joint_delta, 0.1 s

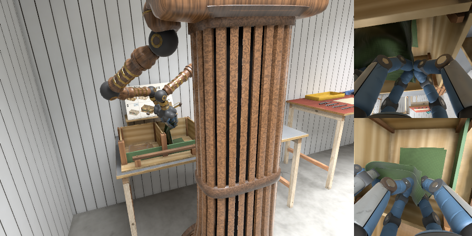R joints -5 80 -120 94 62 -86 -27, 560 102 198, 35 -32 -88, -65 60 -47, 1, tips 0 -11 180, 12 3 181, 1 10 183, -11 -4 181. L joints 47 61 -100 91 79 -65 -100, 673 98 194, -1 -41 -91, 80 54 -25, 5, tips 0 13 174, 13 0 173, -1 -11 173, -11 5 172. Torso joints 535. Base. Camera -782 474 683, 91 -28 -30, -31 -95 -7

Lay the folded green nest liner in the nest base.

R501498499497500511499499t500534475i451497458m499448456r548504458 L493506494500488494519495t500480486i469499477m500529477r528496478 B500500500
